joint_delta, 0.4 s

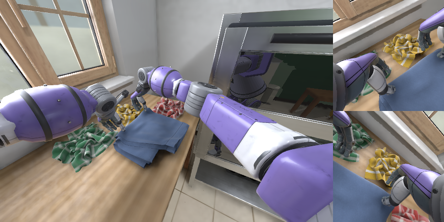R joints 115 27 -74 42 80 -66 -16, 718 -235 881, -12 -14 -98, 87 46 -17, 41, tips 14 19 124, 21 75 126, 4 75 125, -13 75 121. L joints 126 4 -102 69 70 -68 98, 634 -86 879, -8 -29 -96, -92 -35 18, 40, tips 15 -19 125, 21 -75 126, 4 -75 126, -13 -75 121. Torso joints 344. Base. Head -34 34. Camera 183 -50 1242, 68 -47 -56, -56 -83 0

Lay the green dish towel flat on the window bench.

R514489507483500492493501t500500500i500499500m500500500r500499500 L510503509499502492491501t500500500i500501500m500501500r500501500 B500500500
